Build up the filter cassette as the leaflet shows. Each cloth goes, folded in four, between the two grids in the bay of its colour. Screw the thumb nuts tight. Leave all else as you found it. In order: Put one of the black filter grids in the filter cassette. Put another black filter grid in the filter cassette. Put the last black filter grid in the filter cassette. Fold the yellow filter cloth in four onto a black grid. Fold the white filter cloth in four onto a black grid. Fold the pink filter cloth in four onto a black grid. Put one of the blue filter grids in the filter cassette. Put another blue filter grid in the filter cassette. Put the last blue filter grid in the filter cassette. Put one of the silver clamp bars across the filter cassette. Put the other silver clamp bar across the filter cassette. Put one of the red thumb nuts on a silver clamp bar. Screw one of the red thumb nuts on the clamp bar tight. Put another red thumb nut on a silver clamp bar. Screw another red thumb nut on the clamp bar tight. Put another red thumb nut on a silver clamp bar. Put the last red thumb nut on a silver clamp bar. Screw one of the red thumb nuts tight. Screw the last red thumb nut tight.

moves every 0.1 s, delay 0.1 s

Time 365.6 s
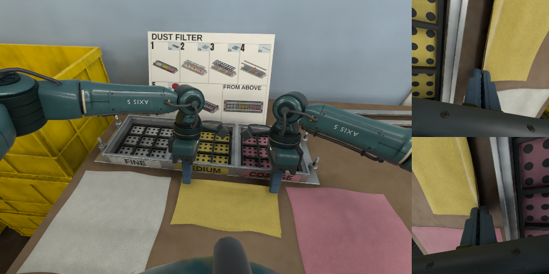C543 R546611326496594466513535593002e603558294 L489612333496594466487466407002e426542321 E506543

L500500500
hold
R500501500500500500510 L500500500500500500510
R500500500500500500505 L500499501500500500505
R500499500500500500504 L500499501500500500503
R500498501 L500498501e502495501
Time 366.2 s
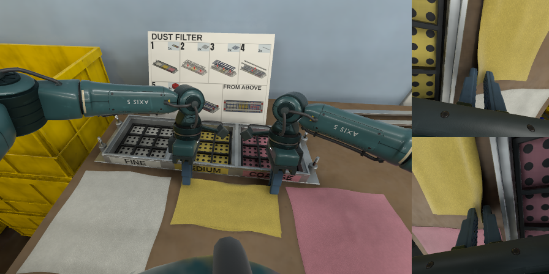C543 R546611325496594465513535593005e603558294 L489612334496594466487466407006e426542321 E506543

R500498502500500500512e500496501 L500498502500500500510
R500498503 L501497503
R500497503500500500506 L501497503500500500506
R500498504 L501498503
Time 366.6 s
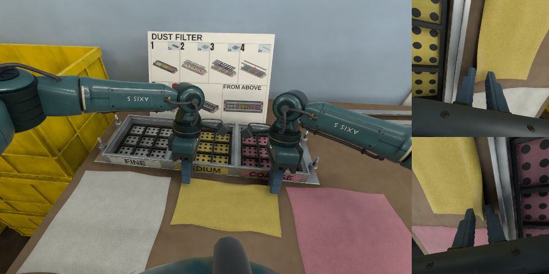C543 R546611326496594465513535593020e603557294 L489611334496594466487466407021e427540321 E506543

R500497506501500500505 L500497504500500500504
R500496505 L500497504501500500500
R500495503502500500500 L500496503502500500500
R501494503503500500500 L500494503503499500503
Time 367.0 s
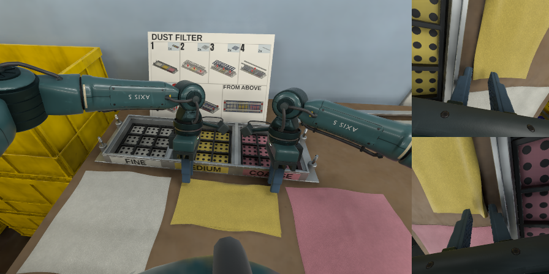C543 R546609327496594466513534593027e602557295 L489610335495594467487466407026e427539321 E506543

R501493502503500500504 L500493503503499499505
R500493501503500500500 L500493502503500499500
R500492501504500499500 L500492500504501500500
R500492500504500499500 L500491500504500500500
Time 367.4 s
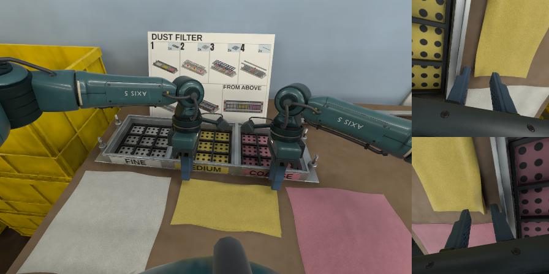C543 R546606328496595470513530595031e604555294 L489607336496596471487470405031e425537321 E506543

R500492500503500500503 L500492500503500500500
R500492500502500500500 L500493500502500500500
R500494500 L500494500501500500503
R500496500501500500500 L500496500501500499500
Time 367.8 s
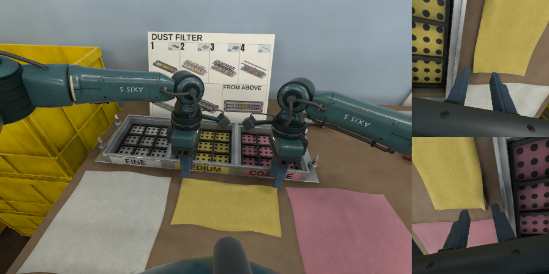C543 R546603328497597474513526596034e605554294 L489604336496597475487474404031e424535320 E506543

L500498499
hold
hold
hold
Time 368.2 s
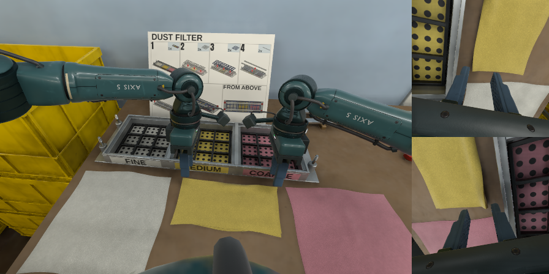C543 R546602328497597475513525596034e605553294 L489603336497597476487475404034e423535320 E506543

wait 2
R500500498500499500500 L500500500500499501500
R500499497501497500500 L499500500501498501500
R501498496502494500500 L499499500503496500500
R502498494504492501503 L498498500504493500503
R502497492505489501500 L497497500505491500500
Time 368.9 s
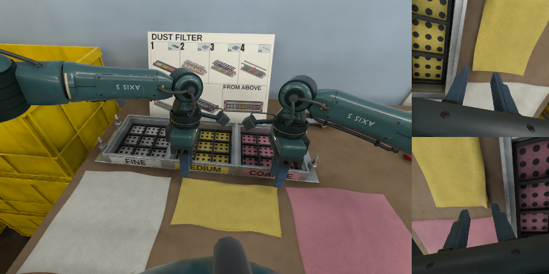C543 R546602327498597477507523597034e606553293 L489603336498598478491478403034e422534320 E506543

R503497490506487501500 L497496500505490501504
R502496489506485501500 L497496500506489501500
R503497489506485501503 L497496500506488501504
R502496489506485501500 L497496499506488500500
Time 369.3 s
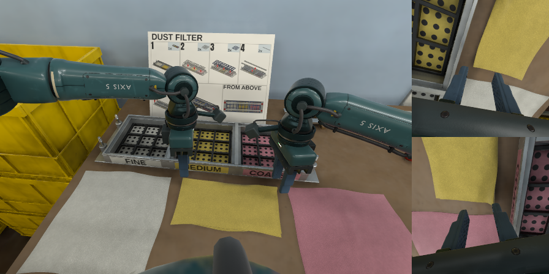C543 R547601322500599485488515598040e610552290 L488601336499599486507486401039e419531318 E506543

R502496489506485502500 L496496500506489501500
R502496489506485502500 L496496500506489501500
R502497490505485501500 L497497500506489501500
R502497491504487501500 L497497500505490500500
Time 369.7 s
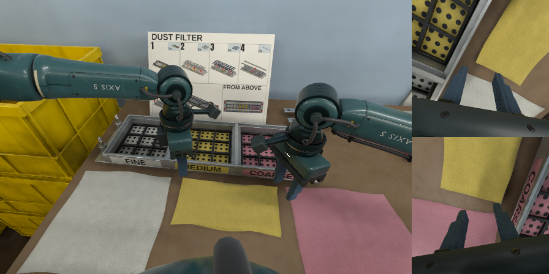C543 R548599318500600495466505594040e614551286 L486599336500600494523494403039e416529317 E506543

R501497492504490501503 L497497500504492500503
R501498495503493500500 L498498500503495500500
R500499497502496500500 L499499500502497501500
R500500499
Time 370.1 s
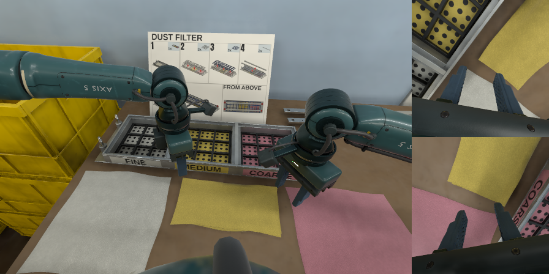C543 R548598315500600500454501589043e616551284 L485598336500600500533500406042e414528316 E506543

hold
hold
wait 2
R500500499500498500500 L501500500500499500500
R500500497500497500500 L501500500500497500500
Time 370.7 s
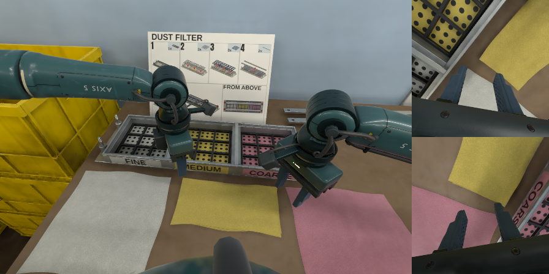C543 R548598315500600500453500588043e616551284 L485598336500600500534500406042e415528316 E506543

R499500495500494500500 L503500499500493500500
R497500493500491500500 L504501499500490500500
R495501491500488500500 L507501499500487500500
R493501490500487500500 L509501499500484500500
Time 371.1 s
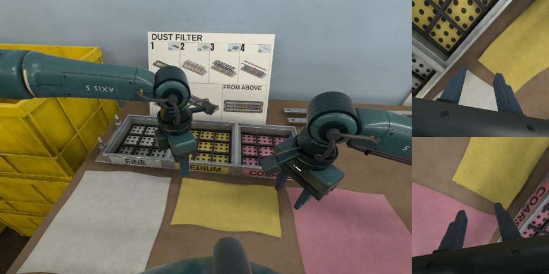C543 R548598313500600500444500583043e616551284 L487599335500600500544500410042e416528317 E506543

R490501490500485500500 L511501498500482500500
R488502491500484500500 L512502498500482500500
R485502492500484500500 L514502498500482500500
R484502493500485500500 L515503498500482500500
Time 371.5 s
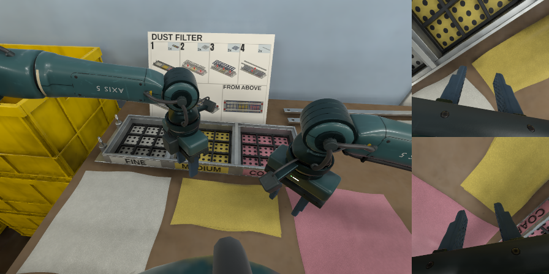C543 R543599309500600500427500569043e613551286 L491599335500600500566500424042e421528319 E506543

R482503494500484500500 L516503498500482500500
R481503494500484500500 L517503498500482500500e515498504
R481503495499485500500 L518503497500482500500e517498504
R479504496500485501500 L519504497500482500500e518500504
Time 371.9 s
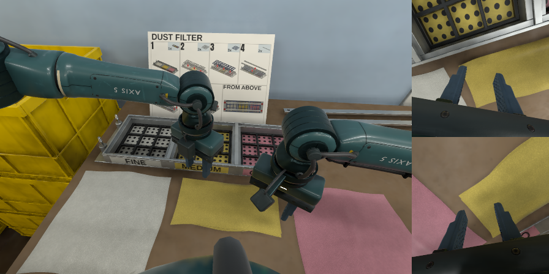C543 R536600306501600500414500550043e607553292 L498600334500600500583500445042e428528321 E506543

R473505498500484501500 L523505496500482500500
R468507498500484500500 L526507495500482500500
R466509499500485500500 L526509495500482500500
R467511500500486500500 L525512495500483500500
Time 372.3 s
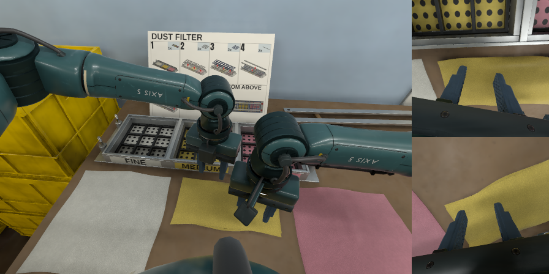C543 R524602305501600500404501529043e596555299 L508602332500600500595500468042e438529322 E506543

R474513501500489500500 L520514496500488500500
R483515502500494501500 L514516497500493499500
R491513501500498501500 L509514498
R496510501 L505511498500499500500
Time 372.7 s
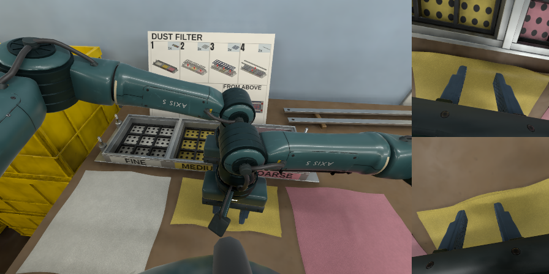C543 R514608306500600499401500517043e588558302 L516609330500600499599500484042e445533323 E506543

L502506500
R500502500
hold
hold
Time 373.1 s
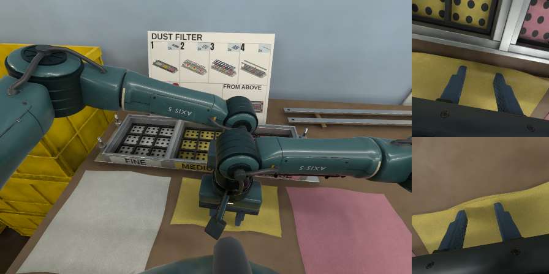C543 R514610306500600500401500517043e588558302 L517611330500600500599500484042e446534323 E506543

R500501500 L500501500
R500503500 L500503500
R500505500 L500505500
R500505500 L500505500
R500504500 L500504500
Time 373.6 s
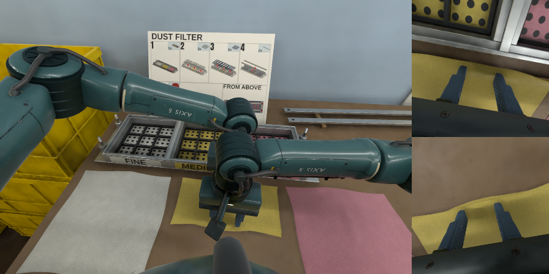C543 R514611306500600500401500517043e588559302 L517612330500600500599500484042e446535323 E506543

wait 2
L500500500
hold
R500501500 L500501500
R500502500 L500502500
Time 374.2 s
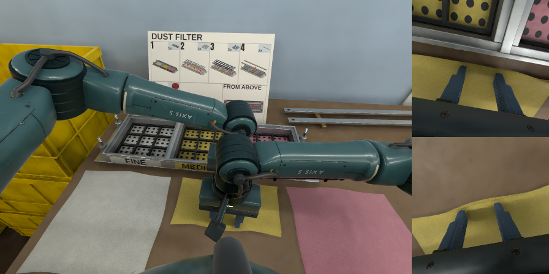C543 R514612306500600500401500517043e588559302 L517613330500600500599500484042e446535323 E506543

R500503500 L500503500
R500503500 L500503500500500500497
R500503500 L500503500
R500503500500500500497 L500504500
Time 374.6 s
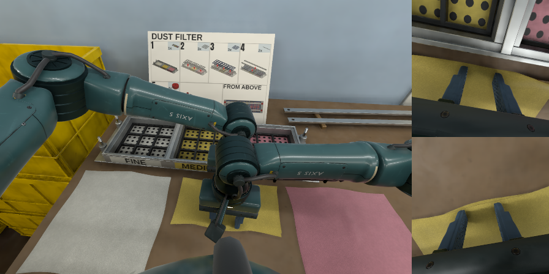C543 R514613306500600500401500517043e588560302 L517614330500600500599500484040e446536323 E506543

R500504500500500500509 L500504500
hold
L500504500500500500500
R500503500 L500503500500500500503
R500503500500500500495 L500503500500500500497
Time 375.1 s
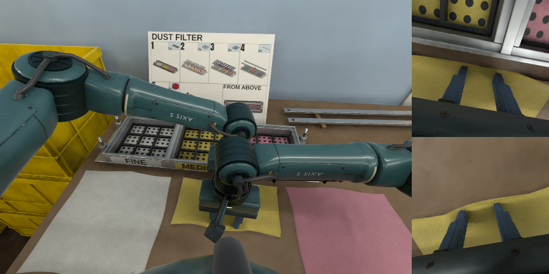C543 R514613306500600500401500517041e588560302 L517614330500600500599500484039e446536323 E506543

hold
hold
hold
R500502500500500500496 L499503500500500500496
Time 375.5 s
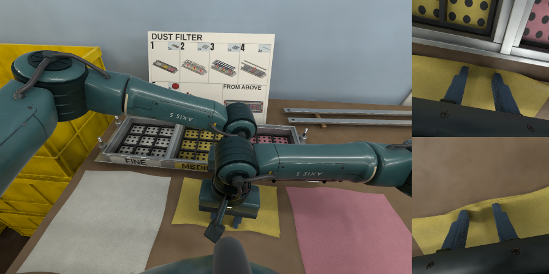C543 R514613306500600500401500517037e588560302 L517614330500600500599500484037e446536323 E506543

hold
R500503500
hold
R501503500500500500494 L499503500500500500495
hold
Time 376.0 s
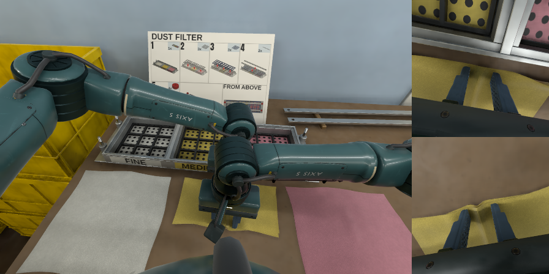C543 R514613306500600500401500517029e588560302 L517614330500600500599500484029e446536323 E506543

hold
hold
R500503500499500500496 L500504500499500500495
hold
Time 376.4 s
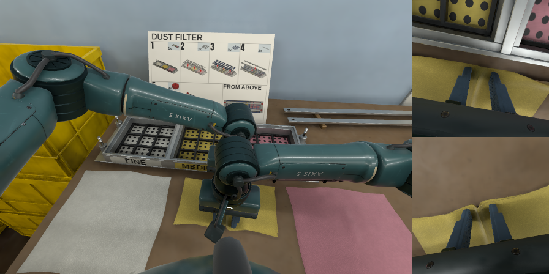C543 R514613306500600500401500517024e588560302 L517614330500600500599500484024e446536323 E506543

L499503500
hold
R500503500500500500495 L500503500500500500495
hold
hold
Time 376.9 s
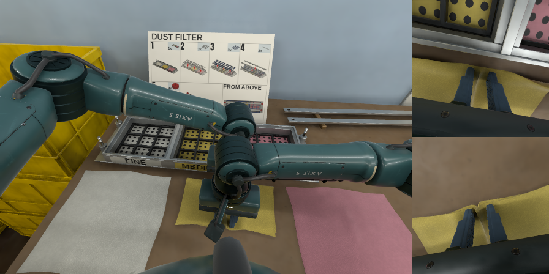C543 R514613306500600500401500517019e588560302 L517614330500600500599500484020e446536323 E506543

hold
R500503499500500500495 L499504500500500500494
hold
L499503499
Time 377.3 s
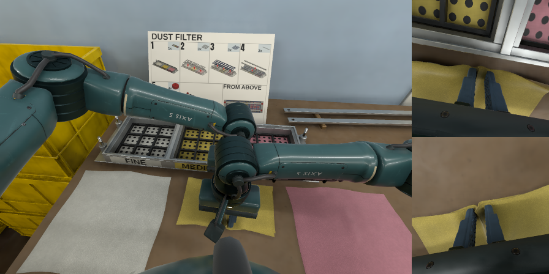C543 R514613306500600500401500517015e588560302 L517614330501600501599500484014e446536323 E506543

hold
R500503499500499500495 L500503500499500501496
hold
hold
R501503500499500500500
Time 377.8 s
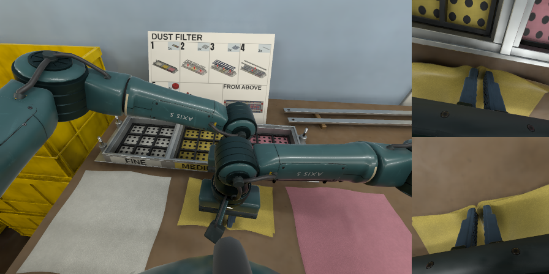C543 R514613306500600501401500516011e588560302 L517614330500600500599500484011e446536323 E506543

R501503500499500500497 L499504500500500500497
R500503500500500500497
L499503500
hold
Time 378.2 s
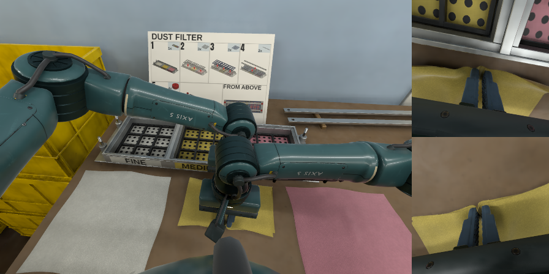C543 R514613306500600500401500516007e588560302 L517614330500600500599500484007e446536323 E506543

hold
hold
hold
L499504500
hold
hold
L499503500
hold
hold
hold
L499504500
hold
hold
L499503500
hold
hold
hold
L499504500
hold
hold
L499503500
hold
hold
L499504500
hold
L499503500
hold
hold
L499504500
hold
hold
L499503500
hold
hold
L499504500
hold
hold
L499503500
hold
hold
L499504500
hold
L499503500
hold
hold
L499504500
hold
hold
L499503500
hold
hold
L499504500
hold
hold
L499503500
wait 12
R500500500 L500500500500500500500
hold
R500501500500500500495
hold
R500501500500500500509 L500501500500500500506
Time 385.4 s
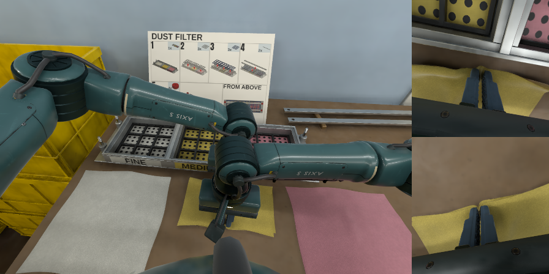C543 R514613306500600500401500516003e588560302 L517614330500600500599500484007e446536323 E506543

hold
hold
hold
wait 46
R500501500500500500493 L500501501500500500494
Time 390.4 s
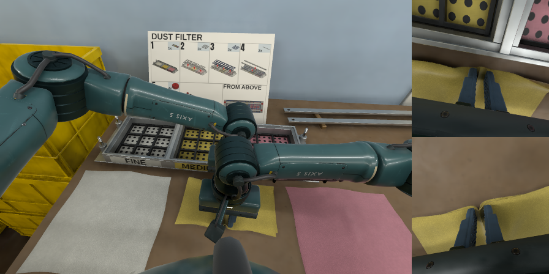C543 R514613306500600500401500516013e588560302 L517614330500600500599500484013e446536323 E506543

R500501500500500500493 L500501501500500500494
hold
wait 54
L499501500
L499501499
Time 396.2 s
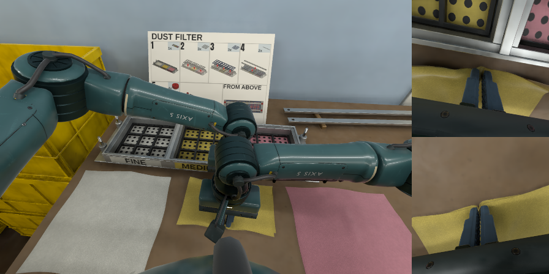C543 R514613306500600500401500516004e588560302 L517614330500600500599500484007e446536323 E506543

R500499499 L499499499
R500497499 L499496500
R500494500 L500493500
R500492501 L500492500
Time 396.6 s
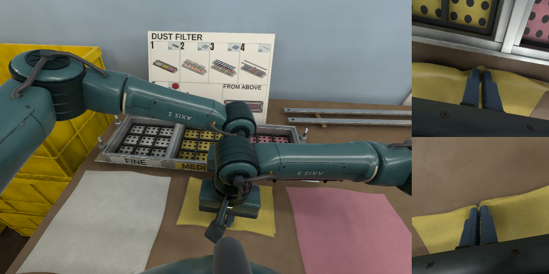C543 R514612306500600500401500516004e588559302 L517613330500600500599500484006e445535323 E506543

R500491500499500500500 L500492501
R500492500 L500492501
R500493500 L501493500
R500494500 L500494500
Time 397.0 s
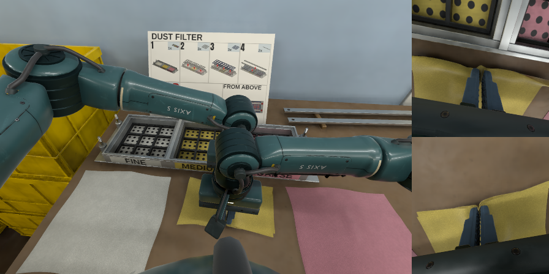C543 R514609306500600499401500516004e588558302 L517609330500600500599500484006e445533323 E506543

R500495500 L500495500
R500497500
L500499500
hold
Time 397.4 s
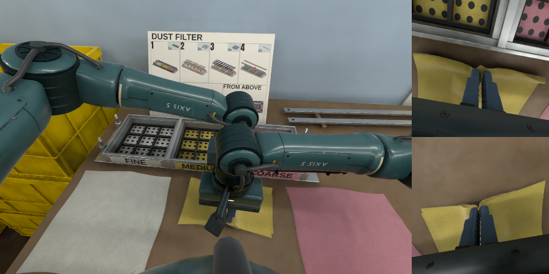C543 R514607306500600499401500516004e588557302 L517608330500600500599500484006e445533323 E506543

L500500500500499500500
hold
hold
R500498500 L500498500
R500496500 L500496500
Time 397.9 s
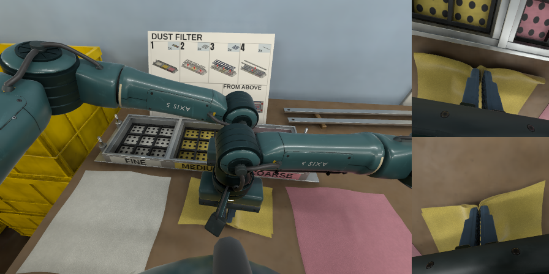C543 R514607306500600499401500516004e588557302 L517608330500600500599500485006e445532323 E506543

R500493500 L500492500
R500490500 L500489500
R500485500 L500485500
R500482500 L500483500500501501500
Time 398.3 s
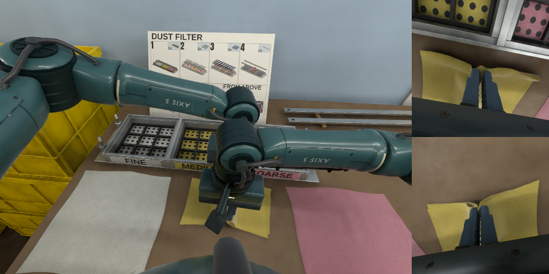C543 R514604306500600499401500516004e588555303 L517604330500600500599500485006e444530323 E506543

R500481500 L500481500
R500481500 L500481500
R500480500 L500480500
R500480500 L500480501
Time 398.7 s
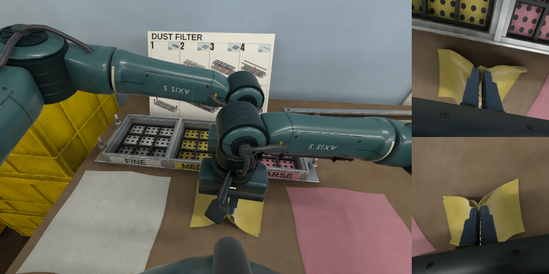C543 R514597306500600500401500516004e588551304 L517597330499600500599501484006e444527322 E506543

R500481500 L500481500
R500481500e502484502 L500481500
R500481500e502476502 L500481500
R500481501e500478502 L500481501
